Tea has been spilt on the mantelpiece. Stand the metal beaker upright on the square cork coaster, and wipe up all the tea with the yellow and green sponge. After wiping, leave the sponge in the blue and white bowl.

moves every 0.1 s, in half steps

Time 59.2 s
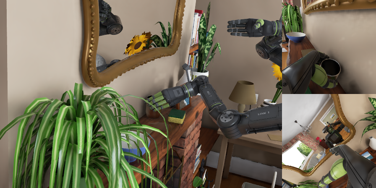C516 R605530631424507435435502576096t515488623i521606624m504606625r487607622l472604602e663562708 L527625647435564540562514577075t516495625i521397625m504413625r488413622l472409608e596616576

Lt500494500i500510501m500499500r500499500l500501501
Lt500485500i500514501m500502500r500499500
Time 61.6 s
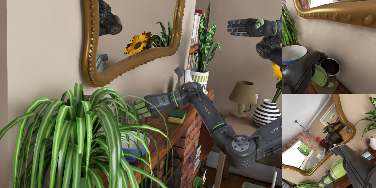C516 R605530631424508435435502576096t515488623i521606624m504606625r487607622l472604602e663562708 L511618597448565556580514559064t516490625i521411625m504412625r488415622l473414609e591619523

L500518500t501485499
Lt501486499i500505501
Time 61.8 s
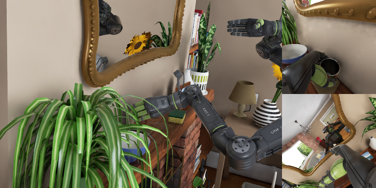C516 R605530631424508435435502576096t515488623i521606624m504606625r487607622l472604602e663562708 L510620597447565555579514559064t516490624i521411625m504412625r488415622l473414609e591620523

Lm501507499
Lt500486499
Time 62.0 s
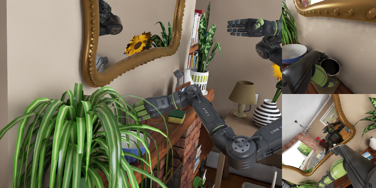C516 R605530631424508435435502576096t515488623i521606624m504606625r487607622l472604602e663562708 L510620597447565555579514559064t516491624i521410626m504412625r488415622l473414609e591620523

Lt500483498i500507500
Lt501481498i500508500m500508499
